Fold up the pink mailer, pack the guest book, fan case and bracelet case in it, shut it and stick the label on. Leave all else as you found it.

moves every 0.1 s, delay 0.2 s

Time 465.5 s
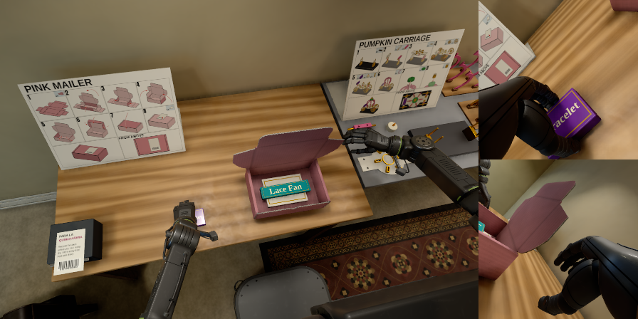C564 R608702362437576519428435523048t513509605i518570605m503570605r489570602l477571592e669656286 L478726306500600500514500401049t514494605i517433605m503433605r489434602l477436591e472656214

hold
L505488500t498471495
L508476500
L517467503502500500500e487486497
L526465504504499501500e494492495
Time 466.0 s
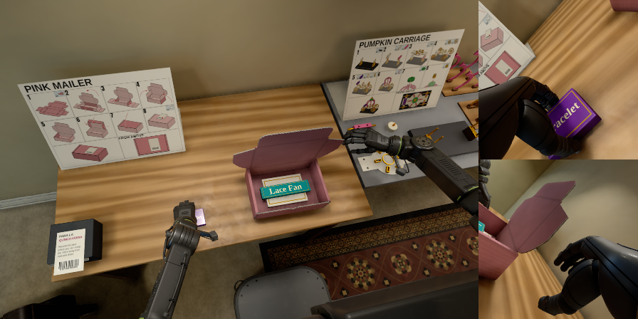C564 R608702362437576519428435523048t513509605i518570605m503570605r489570602l477571592e669656286 L478726306500600500514500401049t514495605i517433605m503434605r490435602l477437591e472656214

L539463507507499501500
L547462509508498501500
L553463511509499501500
L555468512508499501500
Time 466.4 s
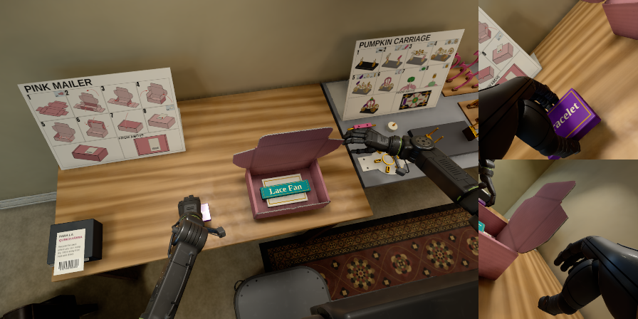C564 R608702362437576519428435523048t513509605i518570605m503570605r489570602l477571592e669656286 L484715308499600504515504401049t513495605i517433605m503434605r490435602l477437591e472655213

L559477512506499501500
L562486514504499500500
L566493515t498471495i501515498m501508498r500504499l501502500
L567497516502500500500
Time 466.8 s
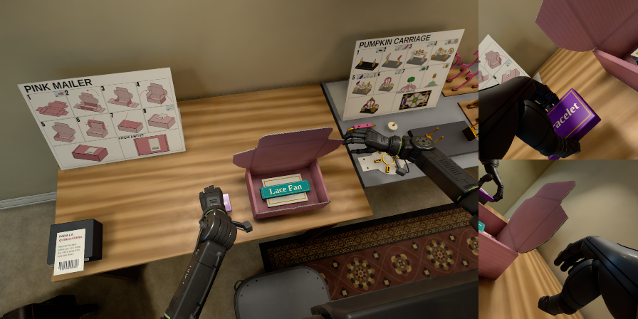C564 R608702362437576519428435523048t513509605i518570605m503570605r489570602l477571592e669656286 L500704313497599513516513402049t513495605i517433605m503434605r490435602l477437591e481663215

L568500516
L569501516502500500500e538517521
L569500515
L567500515
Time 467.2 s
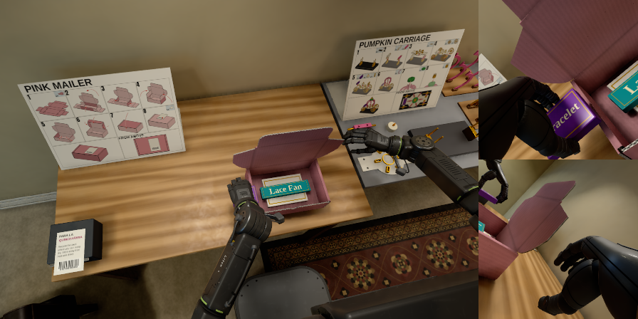C564 R608702362438576519428435523048t513509605i518570605m503570605r489570602l477571592e669656286 L520702318497599515517515403049t512495605i518433605m503434605r490434602l477437591e496673223

L560500514501500500500
L551501511501500500500
L534501507
L519501503
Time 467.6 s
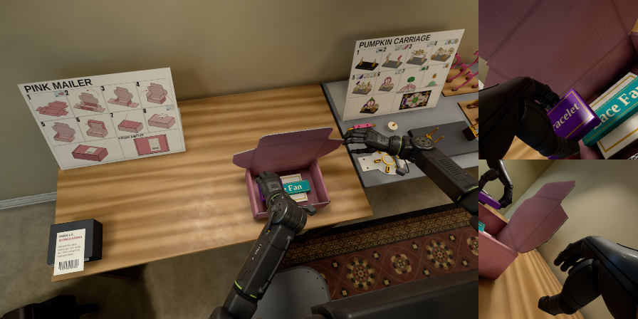C564 R608702362438576519428435523048t513509605i518570605m503570605r489570602l477571592e669656286 L541702324497599516517516403049t512495605i518433605m503434605r490434602l477437591e511678232

hold
hold
hold
hold
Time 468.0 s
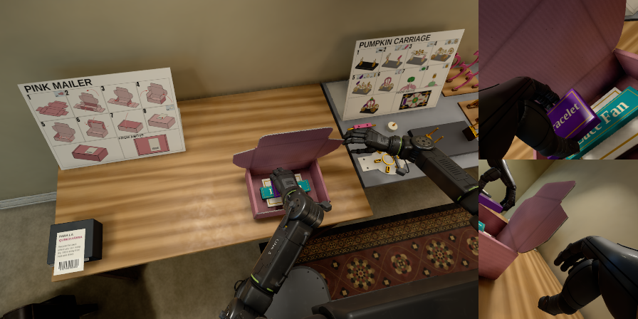C564 R608702362437576519428435523048t513509605i518570605m503570605r489570602l477571592e669656286 L549702326497599517517517403049t512495605i518433605m503434605r490434602l477437591e518679235

hold
hold
L500501500
hold
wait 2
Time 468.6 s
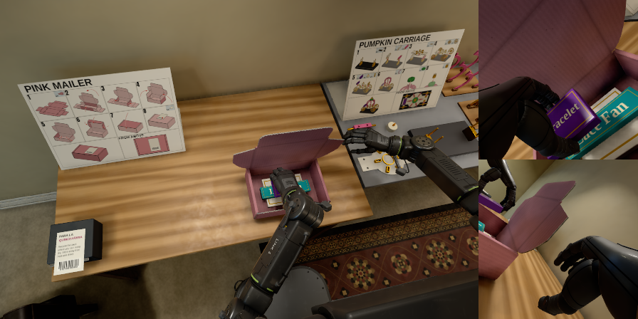C564 R608702362437576519428435523048t513509605i518570605m503570605r489570602l477571592e669656286 L549702326497599517517517403049t512495605i518433605m503434605r490434602l477437591e518679235

L501502499
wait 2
R502501500 L500516505496500500500t500471496i499515498l499502500
R502500500500501499500 L500530511492500499500
R502499500 L500541513489500498500
R499499500500502499500 L500544510488500498500
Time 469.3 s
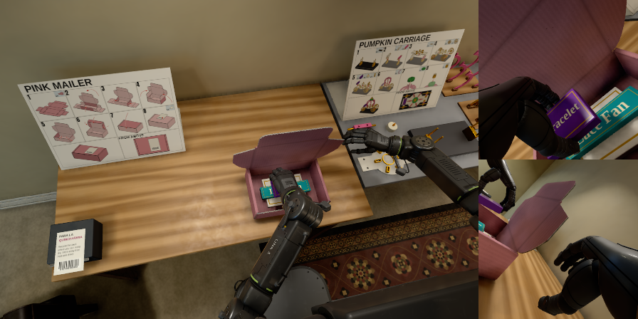C564 R608702362437576519428435523048t513509605i518570605m503570605r489570602l477571592e669656286 L549703327497599516517517403049t512495605i518433605m503434605r490434602l477437591e518679235

R487500498 L500538506490500498500
R474501495 L501531502492500499500
R469501493 L501519500
R472501493 L501510500
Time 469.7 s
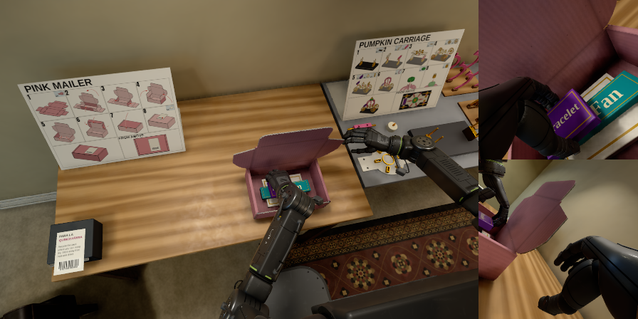C564 R608701362439576520427435524048t513509605i518570605m503570605r489570602l477571592e671656285 L548714330499600506517506402049t512495605i518434605m503434605r489434602l476438591e519678240

R482501490e502500498
R491502486e508498494 L501508499
R498503476e516497485
R499503466e519498478 Le487500496
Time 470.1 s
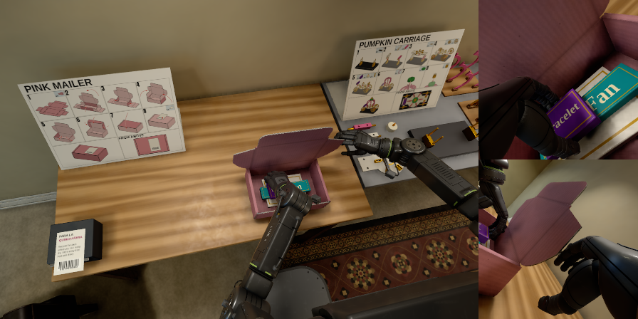C564 R598701359439576520428435524048t513509605i518570605m503570605r489570602l477571592e669657284 L548718330500600501517501401049t512495605i517434605m503434605r489435602l476437591e520678241

R498502463e518497476
R494501465499500500500e515498478
R488501470499502500500e510499483
R482502476500504500500 Lt501470495i500514497m500507499l501502500
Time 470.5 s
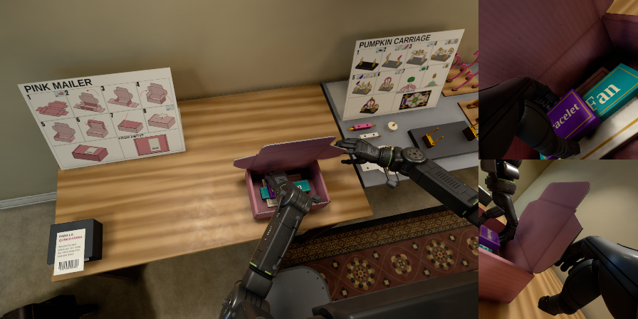C564 R598701350439576521428435524048t513509605i518569605m503570605r489570602l477571592e675657278 L548718330500600501517501401049t512495605i517434605m503434605r489435602l476437591e519678242

R475502481500507500500
R469503485500511500500i501501501
R466503490500516500500
R464503495500520500500
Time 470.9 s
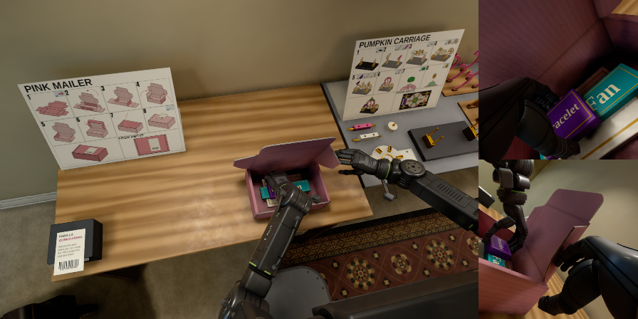C564 R594701342440577522428436527047t513509605i517569605m503570605r489570602l477571592e678657271 L548719330500600501517501401049t512495605i517434605m503435605r489435602l477437591e519678242

R464503500500522500500i501502500
R464502505500523500500i501503500
R465502507501523500500e475512518
R468503510501522500500i500500499e470514519
